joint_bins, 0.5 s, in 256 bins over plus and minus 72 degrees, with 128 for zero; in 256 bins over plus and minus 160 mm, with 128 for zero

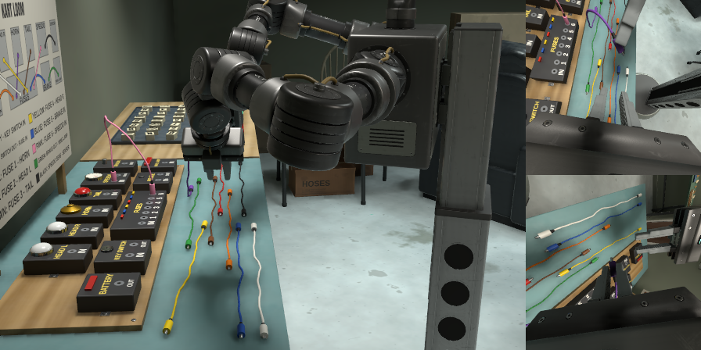R joints 109 -7 -105 102 -27 0 11, 383 242 193, -5 70 -71, -23 68 69, 12. L joints 115 91 -102 136 -62 26 72, 348 345 180, 17 -62 -77, -96 -27 0, 23. Torso joints 709. Base. Camera -104 1410 536, 31 -90 -30, -95 -32 -1

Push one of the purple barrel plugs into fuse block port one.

127 128 111 112 144 133 63 1 128 128 128 128 128 128 128 52 128 128 128 128
